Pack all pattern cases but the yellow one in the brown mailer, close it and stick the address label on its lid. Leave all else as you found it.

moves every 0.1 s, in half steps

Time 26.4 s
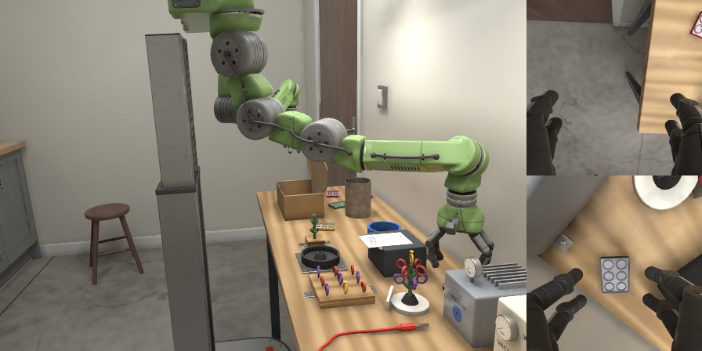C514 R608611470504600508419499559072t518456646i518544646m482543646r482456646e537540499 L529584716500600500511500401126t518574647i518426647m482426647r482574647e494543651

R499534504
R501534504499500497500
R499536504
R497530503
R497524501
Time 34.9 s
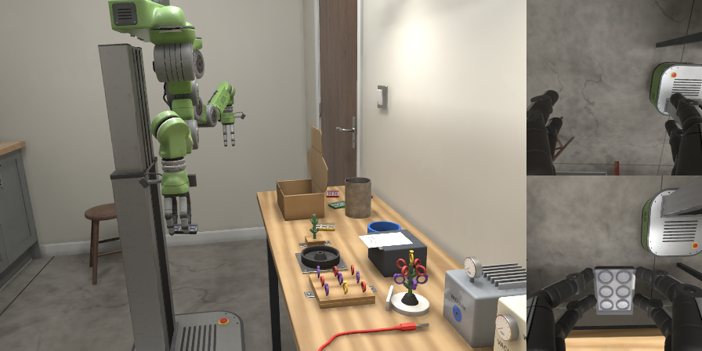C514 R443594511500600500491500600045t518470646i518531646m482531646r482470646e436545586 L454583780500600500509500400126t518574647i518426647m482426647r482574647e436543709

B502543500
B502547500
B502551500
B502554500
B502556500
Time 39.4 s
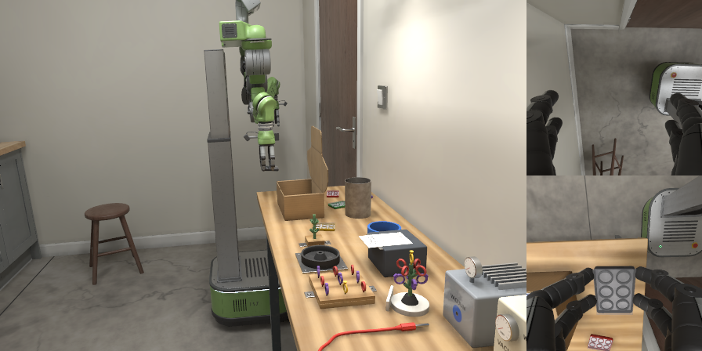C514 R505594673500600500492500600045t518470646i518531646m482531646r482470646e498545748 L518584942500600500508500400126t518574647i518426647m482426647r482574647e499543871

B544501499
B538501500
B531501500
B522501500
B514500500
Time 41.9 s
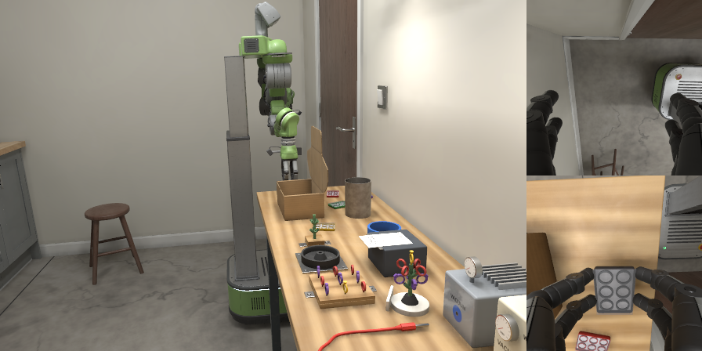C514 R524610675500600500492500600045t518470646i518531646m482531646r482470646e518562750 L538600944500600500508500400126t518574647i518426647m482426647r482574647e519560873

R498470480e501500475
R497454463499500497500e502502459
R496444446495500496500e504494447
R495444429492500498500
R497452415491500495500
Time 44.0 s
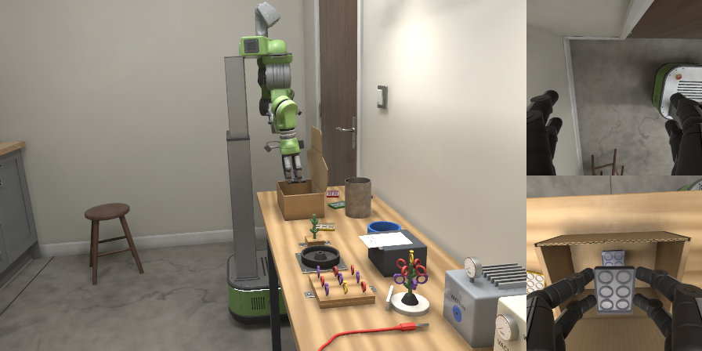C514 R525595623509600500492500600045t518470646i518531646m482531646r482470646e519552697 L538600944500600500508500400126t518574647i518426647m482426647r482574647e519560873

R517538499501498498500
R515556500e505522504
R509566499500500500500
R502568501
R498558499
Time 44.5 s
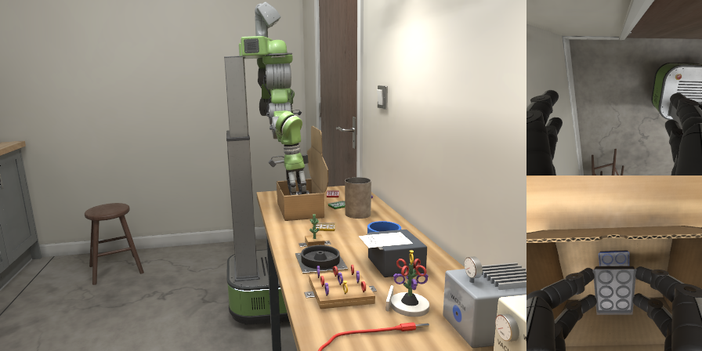C514 R528610623509600501491499600045t518470646i518531646m482531646r482470646e520559698 L538600944500600500508500400126t518574647i518426647m482426647r482574647e519560873

R497542501
R500528500
R499522502
R499512502t500505499i500493499m500492499r500508499
R497506501t500499500i500499500m500499500r500501500
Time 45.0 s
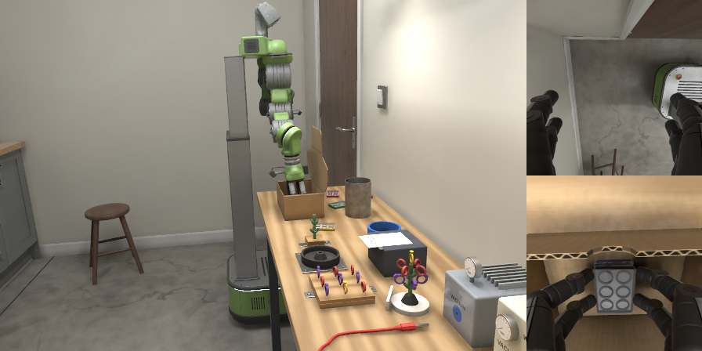C514 R528619623509600501491500600045t518470646i518532646m482531646r482470646e520563699 L538600944500600500508500400126t518574647i518426647m482426647r482574647e519560873

R498500499i500501500m500501500r500499500
Rt500499500i500502500m500502500r500499500
Rt500498500i500502500m500502500r500498500
Rt500497500i500503500m500502500r500497500
Rt500494500i500506500m500506500r500494500
Rt500494500i500504500
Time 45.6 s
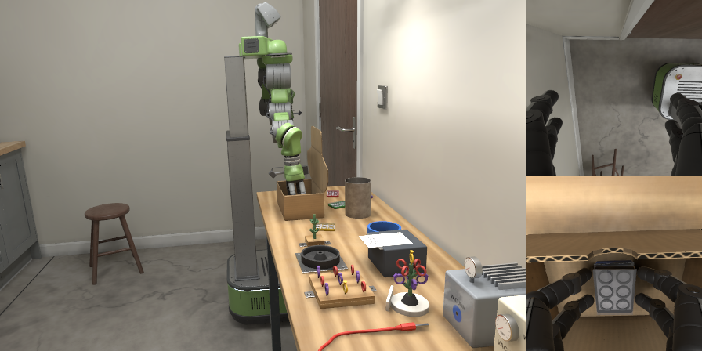C514 R528619623509600501491500600055t518465646i518536646m482535647r482465647e520563699 L538600944500600500508500400126t518574647i518426647m482426647r482574647e519560873

Ri500503500r500496500
hold
R500490500
R500474500
R500452500t500494500i500506500m500506500r500494500
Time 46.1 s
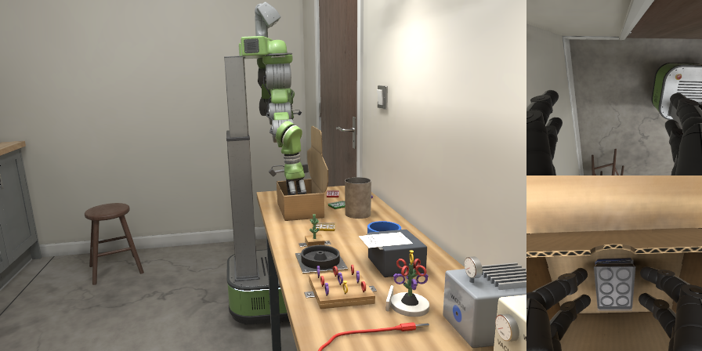C514 R528616623509600501491500600061t518461646i518539646m482539647r482461647e520562699 L538600944500600500508500400126t518574647i518426647m482426647r482574647e519560873

R498432499t500489500i500511500m500511500r500489500
R497418489t500486500i500514500m500514500r500486500
R498412468498500499500
R502412448498498499500
R506420435496498499500
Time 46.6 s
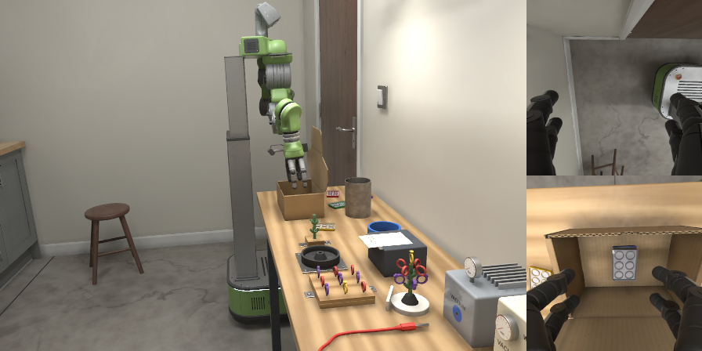C514 R528595616509600500491501600091t518446646i518553646m482553647r482447647e520550691 L538600944500600500508500400126t518574647i518426647m482426647r482574647e519560873

R510428428494498498500
R513432426494496498500
R518432424492496498500
R522434423490496497500
R530438425490496497500
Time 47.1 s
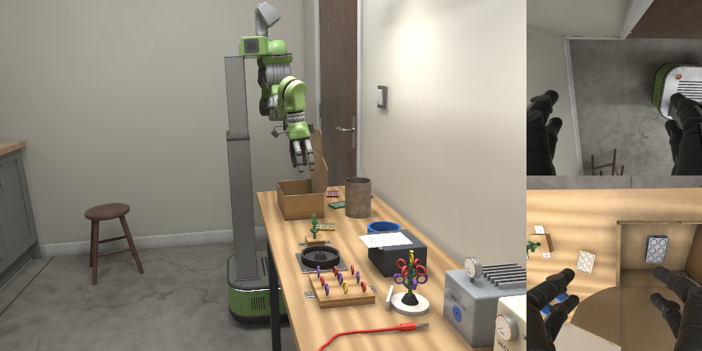C514 R533576595511599495488506599092t518446646i518554646m482554647r482447647e522533673 L538600944500600500508500400126t518574647i518426647m482426647r482574647e519560873

R538440426490496497500
R549444431488496498500
R564448443486496498500
R581460463487494496500
R592472487489494496500
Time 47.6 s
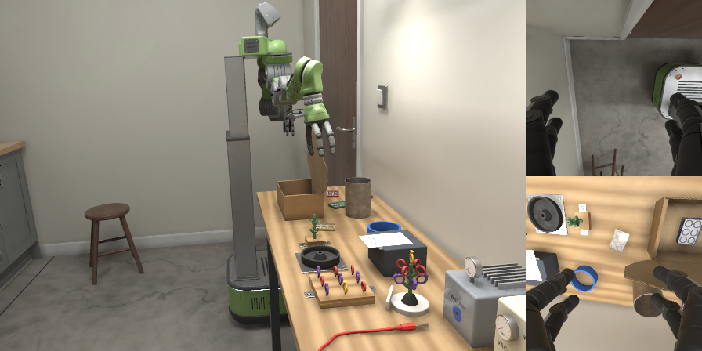C514 R548562579514598487483515597092t518446646i518554646m482554647r482447647e530515662 L538600943500600500508500400126t518574647i518426647m482426647r482574647e519560873

R596490515492496498500
R590506541494496498500
R579520561498496499500
R568526572
R559530579504498501500
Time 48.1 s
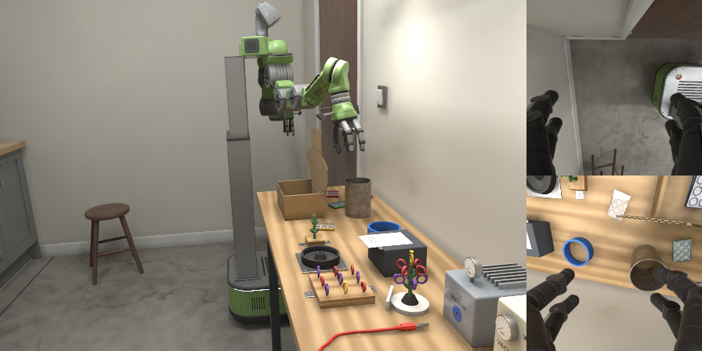C514 R572564590515598484480519596092t518446646i518554646m482554647r482447647e541527670 L539600944500600500508500400126t518574647i518426647m482426647r482574647e519560873

R551534583506498502500
R547536584506498502500
R543540585508500502500
R538542587508500502500
R535544589508498502500
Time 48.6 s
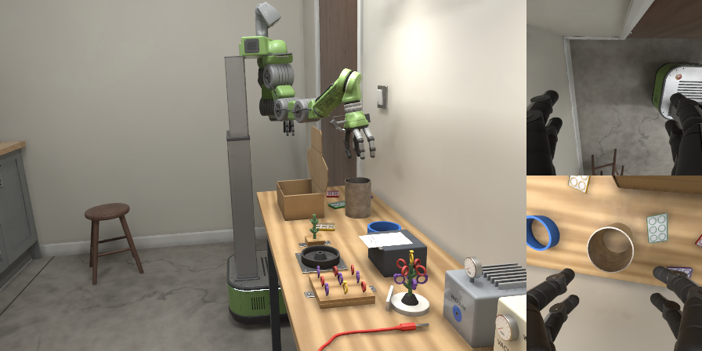C514 R585575613513598488479515597092t518446646i518554646m482554647r482447647e546542685 L539600944500600500508500400126t518574647i518426647m482426647r482574647e519560873

R531546587510498503500
R526548586510500503500
R521552586510500501500
R519554586510500501500
R516558583510500503500
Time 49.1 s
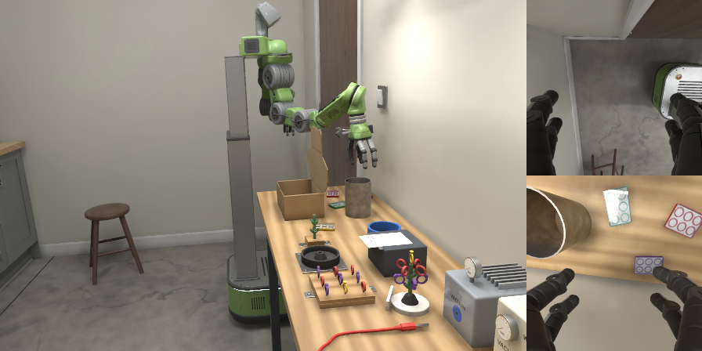C514 R592588637511599495479507597092t518446646i518554646m482554647r482447647e546554700 L539600944500600500508500400126t518574647i518426647m482426647r482574647e519560873

R511564579510500503500
R508568569510500503500
R504566554508500502500
R502556534e490526524
R500544519e493516517
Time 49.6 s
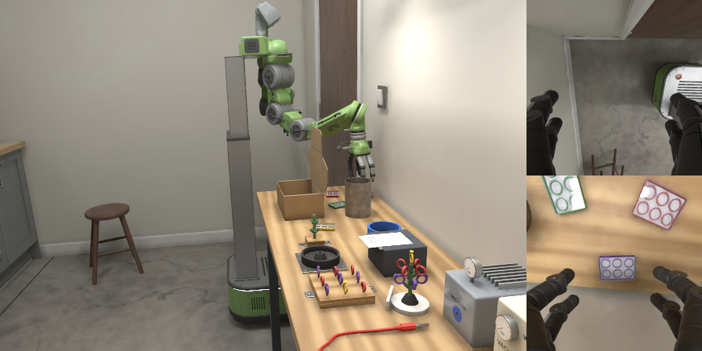C514 R594606654508600501478501598092t518446646i518554646m482554647r482447647e543564711 L539600944500600500508500400126t518574647i518426647m482426647r482574647e519560873

R500526508503500499500
R499510504
R498500499
hold
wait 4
R496498501
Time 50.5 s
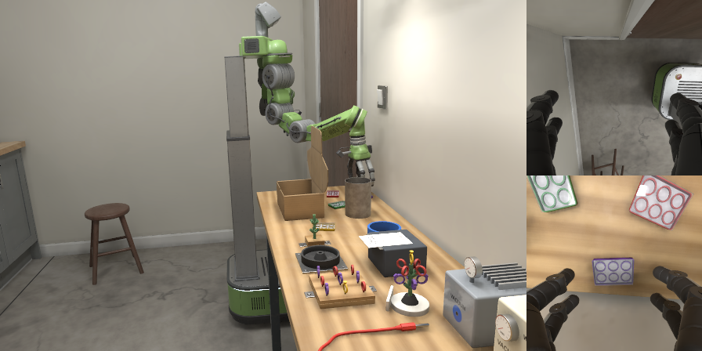C514 R594609655509600502478500598092t518446646i518554646m482554647r482447647e542565712 L539600944500600500508500400126t518574647i518426647m482426647r482574647e519560873

hold
R498498499
hold
R498500499
R500512500
R502526501
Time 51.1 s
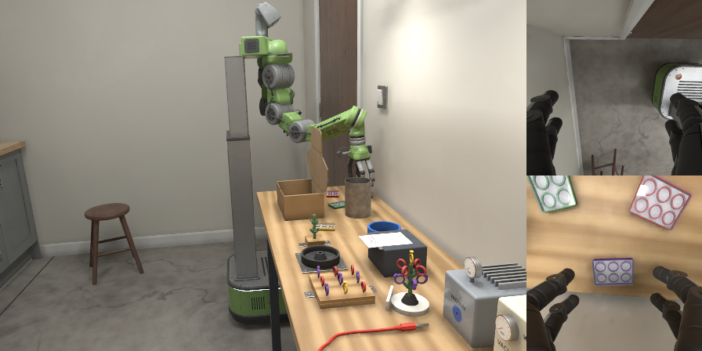C514 R594610655509600502478499598092t518446646i518554646m482554647r482447647e542566712 L539600944500600500508500400126t518574647i518426647m482426647r482574647e519560873

R503534499499498502500
R504536499
R503536499
R502530501
R500524500
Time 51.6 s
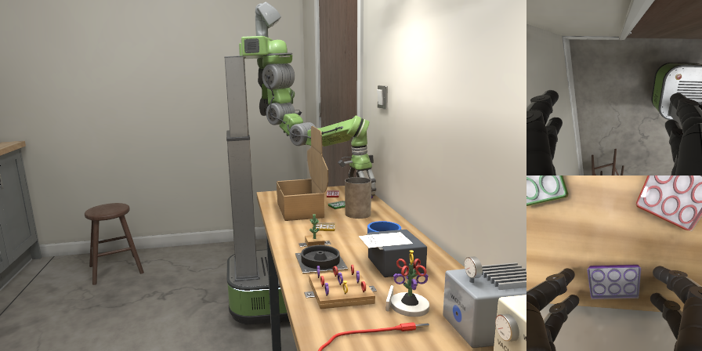C514 R596620655508600502478499597092t518446646i518554646m482554647r482447647e543569713 L539600944500600500508500400126t518574647i518426647m482426647r482574647e519560873

R499520502
R498512499
hold
hold
Rt500507500i500497500m500498500r500503500
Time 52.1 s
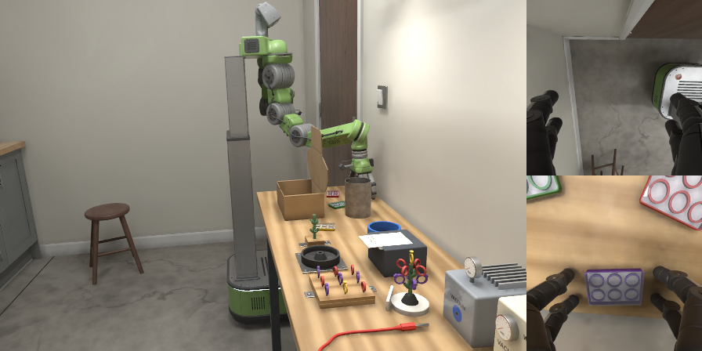C514 R596623655508600502478500597091t518446646i518554646m482554647r482447647e543570713 L539600944500600500508500400126t518574647i518426647m482426647r482574647e519560873

Rt500513500i500491500m500492500r500508500
Rt500514500i500487500m500488500r500512500
Rt500507500i500488500m500488500r500512500
Rt500503500i500495500m500489500r500510500
Rt500490500i500501500m500495500r500505500
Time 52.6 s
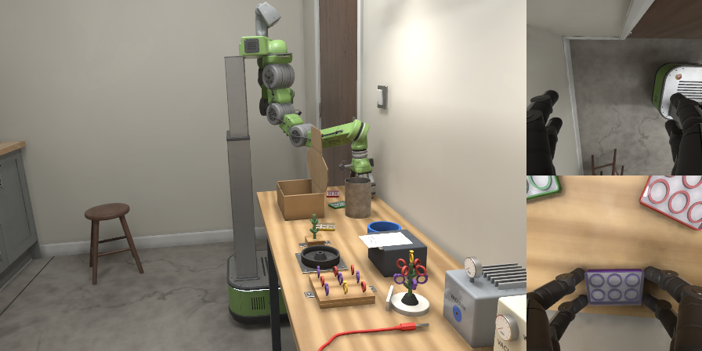C514 R596623655508600502478500597068t518459646i518543646m482542647r482459647e543570713 L539600944500600500508500400126t518574647i518426647m482426647r482574647e519560873

Rt500495501i500495500
Rt500502500i500488499m500489499r500512499
Rt500511499i500481497m500482497r500518497
Rr500519497
Ri500484498
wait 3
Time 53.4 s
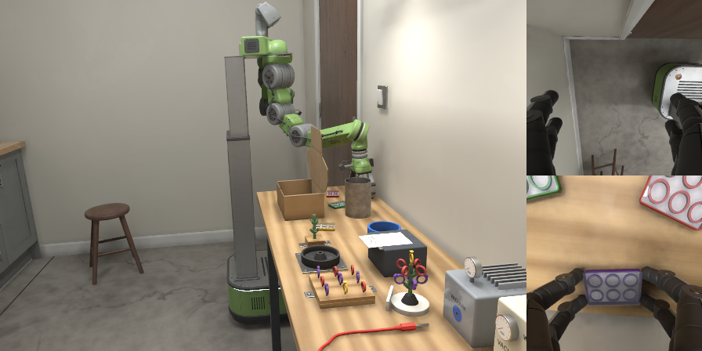C514 R596623655508600502478500597065t518457646i518539646m482539646r482458647e543570713 L539600944500600500508500400126t518574647i518426647m482426647r482574647e519560873

R498482499
R495462496
R490440486498500499500
R488426473
R485418455496502499500
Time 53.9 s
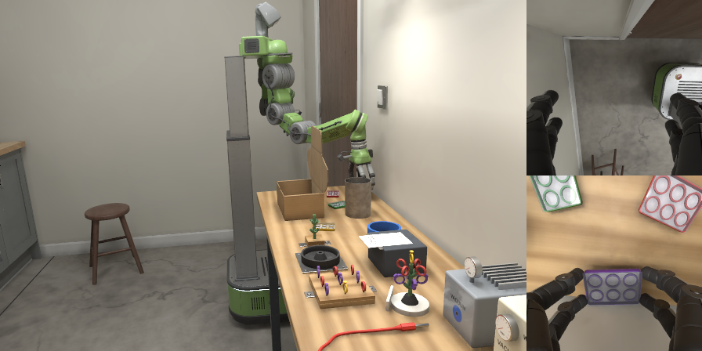C514 R594611652508600501478501597065t518457646i518539646m482539646r482458647e543566710 L539600944500600500508500400126t518574647i518426647m482426647r482574647e519560873

R483418442494504500500
R481418433494504500500
R480420429494504500500
R481422427494504500500
R480424429494504500500
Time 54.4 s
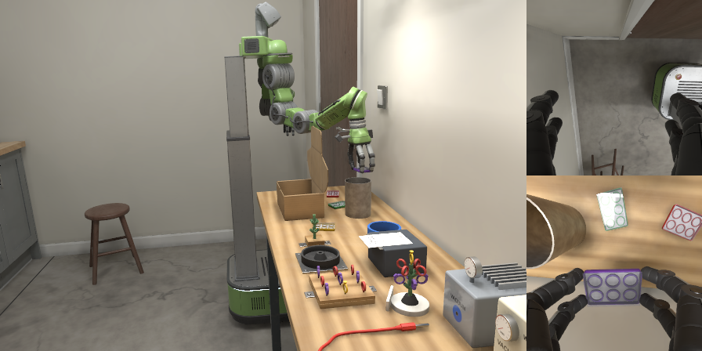C514 R590589634509600495481506598065t518457646i518539646m482539646r482458647e546552698 L539600944500600500508500400126t518574647i518426647m482426647r482574647e519560873

R479424428494504500500
R479424428492504500500
R476424430492502500500
R470426428494504500500
R466430427494504498500
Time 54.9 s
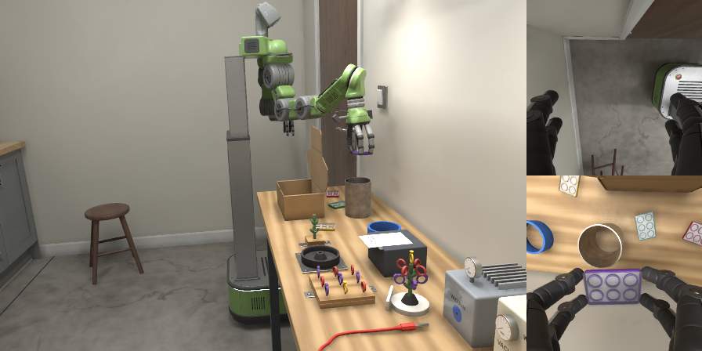C514 R584569613508599490485512598065t518457646i518539646m482539646r482458647e547535684 L539600944500600500508500400126t518574647i518426647m482426647r482574647e519560873

R460434427494504498500
R450442426
R439452426498504499500
R430462430
R420474435498502499500
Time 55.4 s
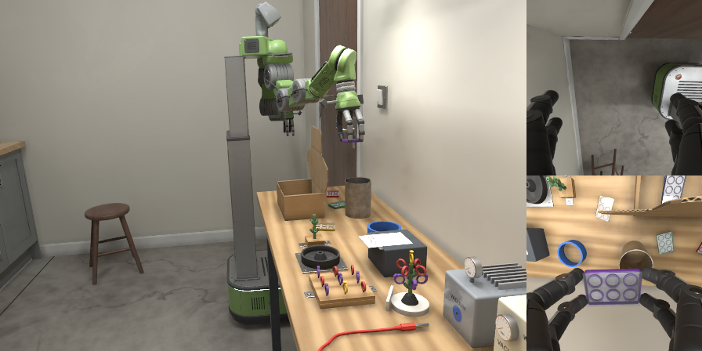C514 R570555593508599488488513598065t518457646i518539646m482539646r482458647e542518669 L539600944500600500508500400126t518574647i518426647m482426647r482574647e519560873

R411488443500502500500
R406500452503502499500
R403518469504502499500
R402534490504502499500
R413548517506502500500
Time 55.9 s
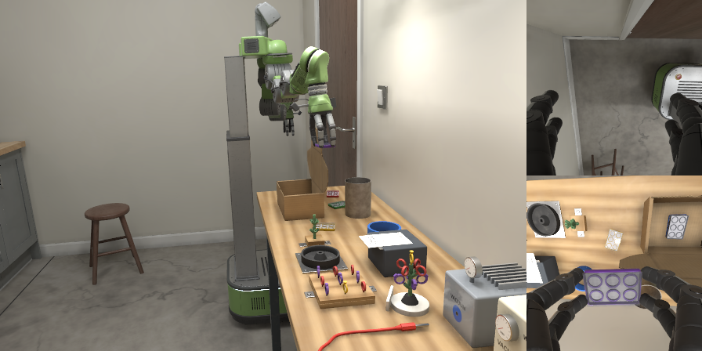C514 R545557582509599492489509599065t518457646i518539646m482539646r482458647e530512662 L538600944500600500508500400126t518574647i518426647m482426647r482574647e519560873

R428556542506502500500
R443560562506500502500
R456562574506500502500
R467564580506500500500
R474564584506500500500
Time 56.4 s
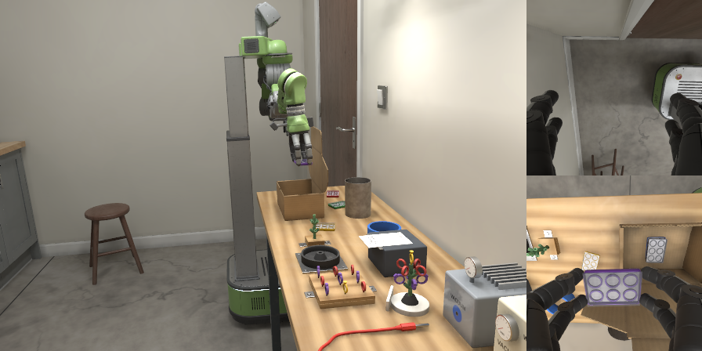C514 R530574598509600496490505599065t518457646i518539646m482539646r482458647e521532674 L538600944500600500508500400126t518574647i518426647m482426647r482574647e519560873

R482564584506500500500
R484564583
R489558576506500502500
R494552567e498538558
R500542548e499528542
